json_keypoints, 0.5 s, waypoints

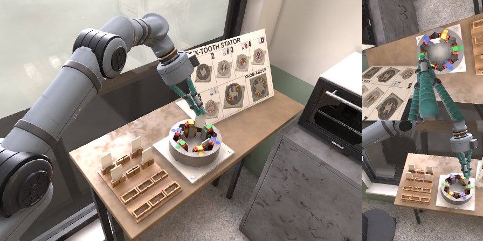R 757 -65 156, 14 -54 -83, -98 -21 -3, 7. Base. Camera 125 -336 727, 65 35 -67, 52 -85 6
{"arm": {"points": [740.4, -0.3, 255.7, 770.6, -62.0, 156.3, 743.9, -67.7, 155.5]}, "base": [0.0, 0.0, 0.000]}

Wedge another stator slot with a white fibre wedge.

{"arm": {"points": [736.7, -1.7, 251.0, 764.2, -63.8, 151.6, 744.3, -68.2, 150.8]}, "base": [0.0, -0.1, 0.000]}
